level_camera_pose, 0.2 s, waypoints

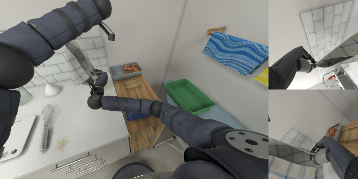R -241 332 478, -70 -4 71, 71 0 70, 0, tips 15 35 124, 16 54 125, 7 44 73, -10 40 64, -21 39 58. L -303 132 478, -86 44 -24, 27 -1 -96, 0, tips 13 -41 125, 17 -51 125, 6 -45 63, -10 -43 56, -22 -42 51. Base. Head -20 46. Camera 1442, 0 72 70, 100 0 0
R440583370430496571571500570000t500500500i500500500m500500500r500500500l500500500 L424533370414544476527499404000t500500500i500500500m500500500r500500500l500500500 B500500500 E500500

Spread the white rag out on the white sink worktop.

Rt500502499i500499499m500500499r500500499l500500499 L424533370413543476527500404000t505475489i504524488l501501501
